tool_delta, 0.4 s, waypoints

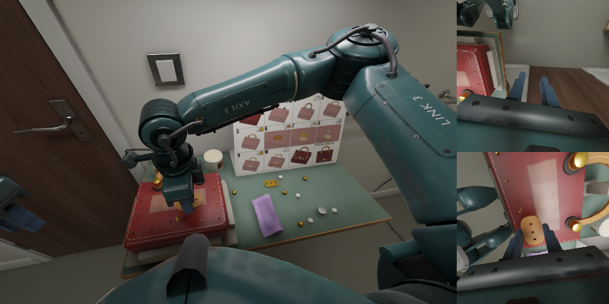R -94 340 200, 1 100 0, -19 0 98, 39. L -393 311 128, -1 100 0, -100 -1 -1, 30. Base. Head -10 43. Camera 483, 0 68 73, 100 0 0

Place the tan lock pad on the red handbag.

R537481494501501501461 L500500500501500501500 B500500500
